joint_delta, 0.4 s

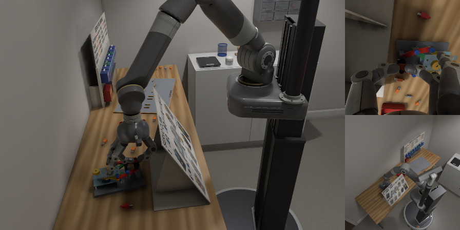R joints -37 39 0 104 -8 39 2, 497 339 943, 3 4 -100, 91 40 4, 12, tips 0 -20 158, 30 96 176, 0 16 160, -30 95 176. Torso joints 850. Base. Camera 222 1142 1611, 14 -86 -50, -99 -14 -4

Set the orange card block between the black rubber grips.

R501501500500501498500510t500495500i500500500m500504500r500501500 B500500500
